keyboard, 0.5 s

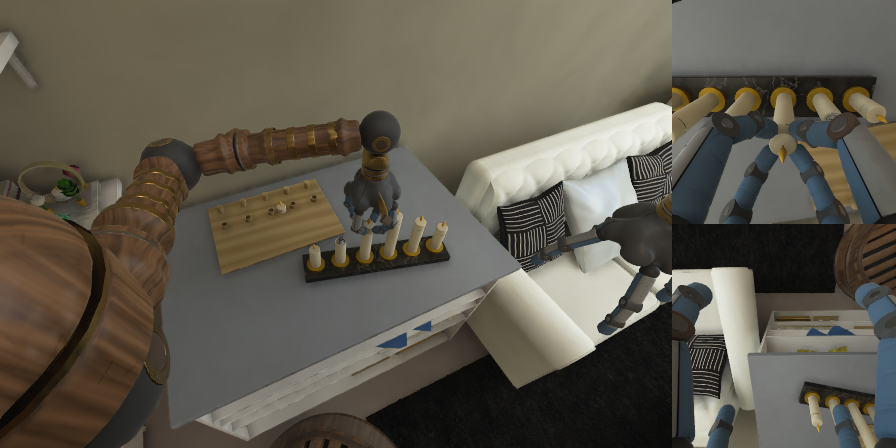R 520 527 305, 1 100 1, -93 1 38, 195, tips 0 -110 179, 109 0 179, 0 109 179, -109 0 179. L 85 623 517, 0 100 1, -57 1 -82, 25, tips 0 21 178, 23 0 177, -1 -24 178, -22 1 177. Base. Head 22 50. Camera 805, 0 77 64, 100 0 0

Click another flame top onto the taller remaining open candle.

R> w1 L> r16 w2 x15
